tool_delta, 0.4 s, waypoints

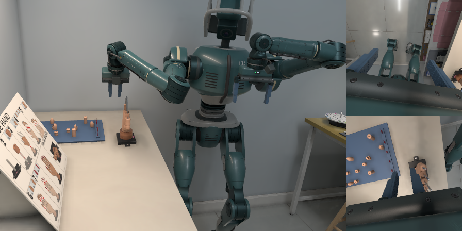R -227 378 1251, -9 95 30, 97 1 26, 27. L 310 306 1061, 0 100 0, -100 0 -6, 110. Base. Camera 586, 3 34 94, 100 -7 0

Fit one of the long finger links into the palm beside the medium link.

R478378583500493500500 L500500500 B500500500
